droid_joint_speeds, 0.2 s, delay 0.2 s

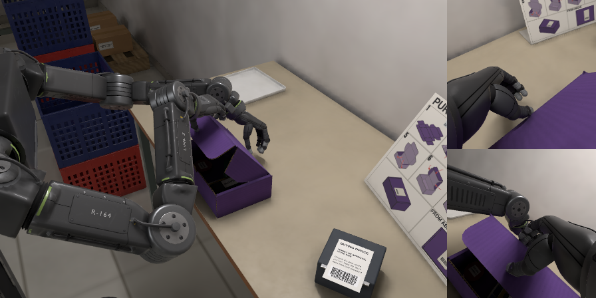R joints 56 15 -57 108 30 -76 50, 525 83 209, 13 29 -95, 88 40 25, 50, tips 13 8 104, 18 70 105, 3 72 106, -11 74 102, -23 72 92. L joints 56 20 -49 60 60 -55 28, 672 82 73, -13 -46 -88, -99 11 9, 20, tips 12 -21 106, 17 -53 105, 3 -54 105, -10 -54 102, -23 -55 92. Torso joints 721. Base. Camera 278 -790 802, 25 76 -60, 94 -34 -3

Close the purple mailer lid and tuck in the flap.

[0.00, 0.00, 0.00, 0.00, 0.00, 0.00, 0.00, 0.39, 0.000, 0.000, 0.000, 0.000, 0.000, 0.000, 0.000, 0.000, 0.000, 0.000, 0.000, 0.000, 0.000, 0.000, 0.000, 0.00, 0.00, 0.00, 0.00, 0.00, 0.00, 0.00, 0.78, -0.004, -0.014, -0.006, 0.000, 0.000, 0.000, 0.000, 0.000, 0.000, 0.000, 0.000, 0.000, 0.000, 0.000, 0.000, 0.000, 0.000, 0.000, 0.00]
